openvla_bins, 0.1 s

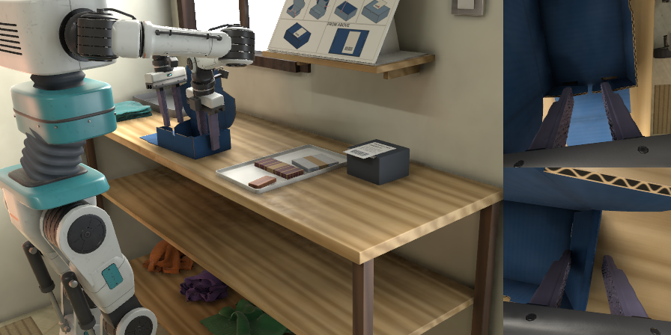R -126 -75 1782, 7 87 49, 63 34 -69, 44. L -256 -154 1932, 14 95 27, -76 28 -58, 40. Base. Camera 1350, -6 -94 -33

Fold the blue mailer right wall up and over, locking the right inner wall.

128 129 128 122 130 124 87 128 128 128 128 128 128 83 128 128 128
